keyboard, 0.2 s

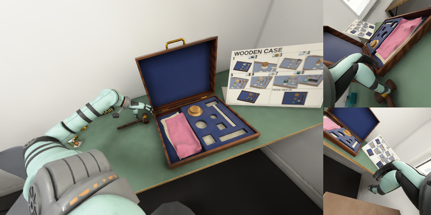R 462 307 -41, 2 97 25, 9 -26 96, 22, tips 13 22 105, 18 57 105, 4 57 105. L -174 426 412, 9 100 3, -97 10 -24, 68, tips 12 1 105, 18 -79 105, 3 -79 105. Base. Head 46 33. Camera 510, -12 67 73, 98 18 0

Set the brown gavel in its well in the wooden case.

R> x1 L> a18 f9 w7 k1 q1 j1 x1
